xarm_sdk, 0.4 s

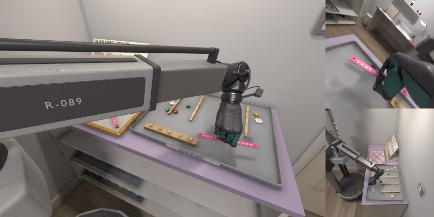R 536 -359 64, 0 0 -100, -96 -29 0, 0, tips 18 35 104, 19 59 104, 7 33 75, -8 29 69, -18 31 61. Base. Camera 124 -349 458, 69 42 -58, 51 -86 -1
arm.set_servo_cartesian([536.3, -359.0, 64.4, 180.0, 0.2, -73.3])
arm.set_gripper_position(0)
arm.move_thumb(17.6, 35.0, 104.2)
arm.move_index(19.2, 59.4, 103.8)
arm.move_middle(6.8, 33.2, 75.2)
arm.move_ring(-8.4, 29.1, 68.7)
arm.move_little(-17.7, 30.6, 61.4)
base.move(0.0, 0.0, 0.0)

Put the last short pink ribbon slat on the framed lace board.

arm.set_servo_cartesian([549.9, -334.4, 63.5, 180.0, 0.1, -55.9])
arm.set_gripper_position(3)
arm.move_thumb(17.4, 36.5, 102.6)
arm.move_index(19.7, 56.2, 102.0)
arm.move_middle(6.7, 32.9, 75.7)
arm.move_ring(-8.8, 29.2, 67.3)
arm.move_little(-16.0, 30.9, 62.9)
base.move(0.2, -0.1, 0.0)
